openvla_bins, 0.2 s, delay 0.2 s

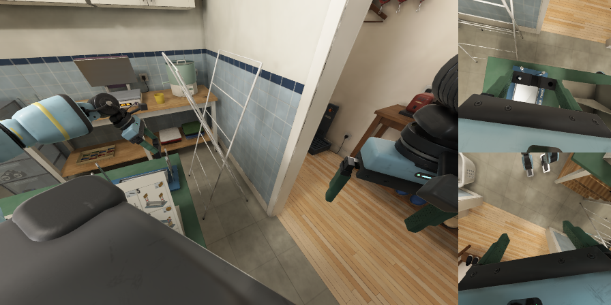R 246 97 268, 0 77 64, -89 -29 35, 110. L -313 -35 641, 46 56 69, 35 60 -72, 82. Base. Head 27 40. Camera 1439, 0 -77 -64

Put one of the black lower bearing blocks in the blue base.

128 128 128 128 128 128 255 136 126 131 127 128 128 163 128 128 128 128 128
